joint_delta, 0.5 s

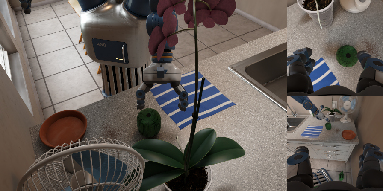R joints 11 -7 -3 146 78 40 -41, 369 -119 1199, 56 70 -44, 75 -65 -9, 115, tips 0 -72 116, 15 70 117, -15 70 117. L joints 2 37 -22 100 146 -2 -64, 597 365 1028, 59 15 -79, 24 -97 0, 97, tips 0 61 116, 15 -59 117, -15 -59 117. Torso joints 259. Camera 1030 465 1505, -67 -24 -71, -29 96 -5

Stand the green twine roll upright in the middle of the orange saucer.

R500501500500501500499500 L321510335601501566591501t500500500i500500500m500500500
